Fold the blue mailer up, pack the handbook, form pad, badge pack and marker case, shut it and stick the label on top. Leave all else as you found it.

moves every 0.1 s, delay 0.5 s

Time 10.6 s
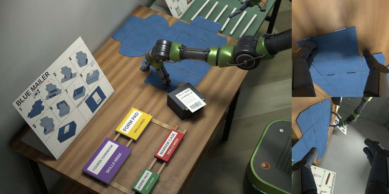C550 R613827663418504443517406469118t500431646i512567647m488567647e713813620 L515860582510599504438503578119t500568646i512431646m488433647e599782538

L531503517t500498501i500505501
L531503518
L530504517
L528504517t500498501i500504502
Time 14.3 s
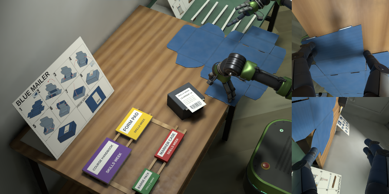C550 R612842663418504443517406470118t500431646i512567647m488567647e713813621 L586860560510599504441503581120t500569645i512431646m488433647e670814512

R499499500 L503504498 B499500500
R497499501 L501504499t500493502 B497500499
R495499502 L499504500 B494501499
R493499503 L496504502i500507502 B492501499
R490499504 L494504503500499500500t500493502 B490501498
R487499505 L491504504t500492502 B489501498
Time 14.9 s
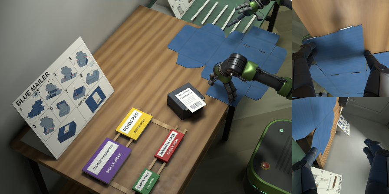C550 R612842663418504443516406470118t500431646i512567647m488567647e713813621 L587860560511599503441504581120t500570645i512432647m488433647e671814512

R484500507 L489504505 B487501498
R482500508500499500500 L488504506 B486501497
R481500508 L486504506501499499500i500508502 B485501497
R480499509 L486504507 B484502497
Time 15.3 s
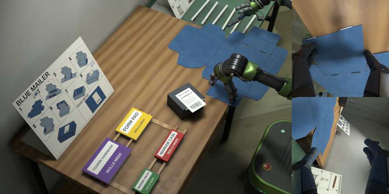C550 R613842663418504443516406470118t500431646i512567647m488567647e713813621 L587860559511599503441504581120t500570645i512432647m488433647e671814511

R479499509 L485504507501499499500t500492503 B483502497
R479499509501499500500 L485504507 B483502497
R479498508 L485504507500499500500 B484501497
R480499509 L485505507500499500500t500491503i500508502 B485501497
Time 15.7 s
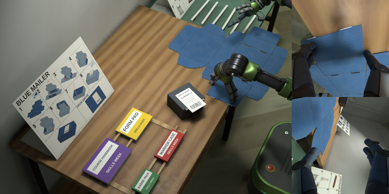C550 R613842663418504443516406470118t500431646i512567647m488567647e715812621 L588860559510599503441504581120t500569645i512432646m488433647e672814510

R481499509 L486505507 B486501497
R482500508 L487505506t500491502 B487502498
R484500506500499500500 L489505505500499499500 B488502498
R486499505 L490505504 B490501498
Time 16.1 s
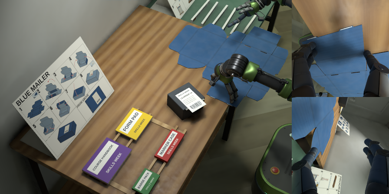C550 R614842663418504443517406469118t500431646i512567647m488567647e716809623 L588860559511599503441504581120t500570645i512432647m488433647e671814508

R488499504 L492505502i500509502 B492500498
R491499504 L494505502 B494500499
R494500503 B496501499
hold
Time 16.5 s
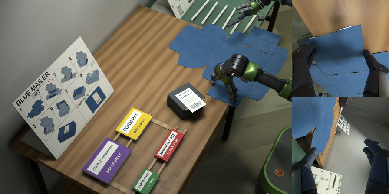C550 R613842663418504444517406469118t500431646i512567647m488567647e717807624 L588860559510599504441503581119t500568646i512432646m488433647e671813508

L500505499t500494501
Lt500495501
L501505498
Lt500497502i500510503
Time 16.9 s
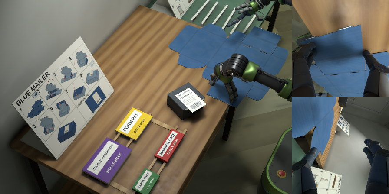C550 R613842663418504443517406469118t500431646i512567647m488567647e716805625 L587860560510599504441503581118t500567646i512432646m488433647e670813507

Lt500498501
hold
Lt500498501
Lt500498501
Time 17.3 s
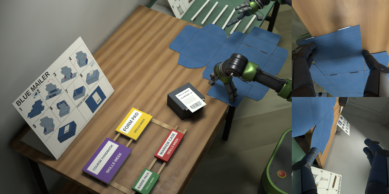C550 R612842664418504443517406469118t500431646i512567647m488567647e716805625 L587860560510599504441503581116t500565646i512432646m488433647e670813507

Lt500499501
Lt500499500
Lt500499500
Li500508502
Lt500499500
L501498500500500500500t500501500
R502501499 L504491503500501500500
R504502500500501500500 L509485509500503500500
R506503500500502500500 L520484519501506501500i500502500
R508503500 L530487530501510501500i500495499
R508503501500502500500 L540493539501513501500t500501500i500493498
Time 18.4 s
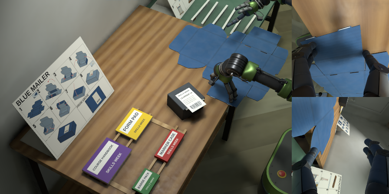C550 R612842664418504443517406469118t500431646i512567647m488567647e716805625 L587860560511599503441504581117t500567646i512433647m488433647e670813507

R507504501 L545496545501514501500
R506505501500502500500 L547498547501515501500
R506505500 L547498547501515500500
L544497544501514500500i500499500
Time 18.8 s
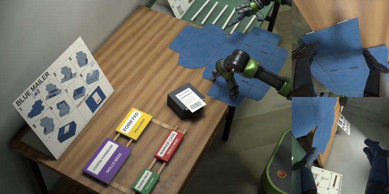C550 R613843664417504444516406469118t500431646i512567647m488567647e717805625 L590857563510599503444503583114t500568646i512440648m488433647e670813508

L540497540501513500500
L534498533501511500500
L527501527501509500500
L519506519501506500500
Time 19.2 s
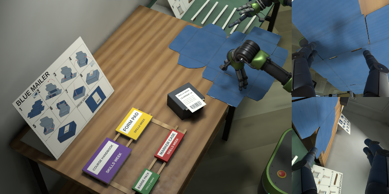C550 R615844664416504446516406469118t500431646i512567647m488567647e718806624 L604855576509600502457502590119t500569646i512434647m488433647e674813508

L513511512500504500500
L507515506
L504515502501501501500
L502511499503500504500
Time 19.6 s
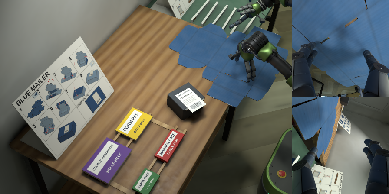C550 R616845664416504446515406469118t500431646i512567647m488567647e719806623 L617855590509600501471502596119t500569646i512433647m488433647e675813510

L503507498505500507500
L503502498506500509500
L503502497507500510500
L503502497506500509500
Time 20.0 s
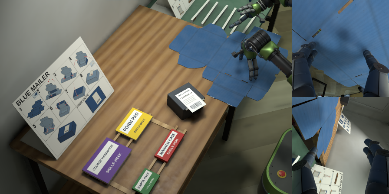C550 R616845664416504446515406469118t500431646i512567647m488567647e719806623 L620858593509600500474502596119t500569646i512433647m488433647e675813510

R499499498 L503502497505500507500t500499499
R494499492499498500500 L502502497504500505500
R487499485499495500500 L501502498
R480498478498492501500 Li500501500
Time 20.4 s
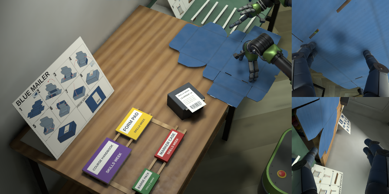C550 R616845664416504446515406469118t500431646i512567647m488567647e719806623 L620860593501600506474495596120t500569646i512432646m488433647e679814506

R476498473497490501500 L501502499501500500500
R474498471497489501500 Lt500499501i500502501
R474498470497489500500 L500502499500500499500i500502501
R476497473497489500500 L500502499498500496500
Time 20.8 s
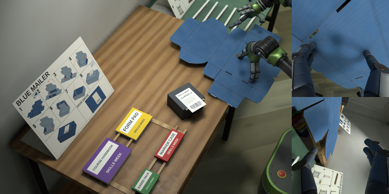C550 R615845663416504446516406469118t500431646i512567647m488567647e719806623 L621860593495599509475489596119t500569645i512432646m488433647e682814503

R480498476498491500500 L499503499496500493500
R486498484 L498504500495500489500i500503501
R493497491499497501500 L498505500493500488500t500499501
R499493497497498502500 L498507500494500489500
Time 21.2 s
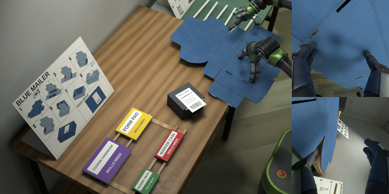C550 R607844654423501436520405475118t500431646i512567647m488567647e711803626 L621860593494599510475489596119t500569645i512432646m488433647e682814503

R504486500494498505500 L500507499494501494500
R509478502489498508500t500502501 L501507499494502503500
R514472502486498511500t500503501 L503507499492503513500
R519468501485497513500 L505507500490504520500
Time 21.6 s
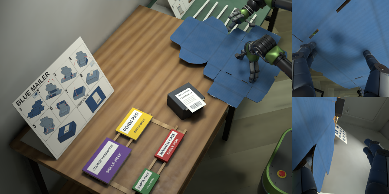C550 R602844649428499430522405478119t500431645i512567647m488567647e706800628 L620860593501600506474494596119t500569645i512432646m488433647e680814505

R524467498487495515500t500505502 L506506500489505523500i500503501
R527468494492493515500 L506506499489505525500t500498500i500501500
R530472490496491515500t500506502 L505507499488505525500i500499499
R532477486501490513500 L505508499488505525500
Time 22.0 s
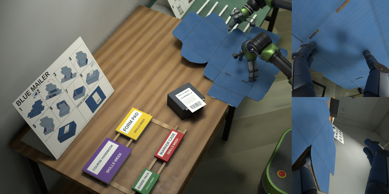C550 R603840649430491429527405486121t500429645i512567647m488567647e706800629 L620860593504600501474500597120t500569646i512432646m488433647e677813509

R533481482503488511500 L505508499488506525500t500498501i500498500m500502501
R533485480503486505500t500505501 L504509498488506525500
R531489479501485498500 L504509498489505524500m500503501
R526493480498485490500 L503508498491504517500m500504501
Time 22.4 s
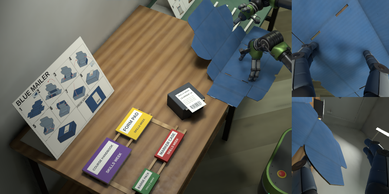C550 R610830648436472428541409499120t500430645i512567647m488567647e709801629 L620860593479598494477501597119t500569645i512434647m488431646e680814506

R520497482496487484500 L502508498
R514500484497489480500 Lm500506502
R510503484499491478500t500501501
R507504485501493480500 Lt500498501m500507502
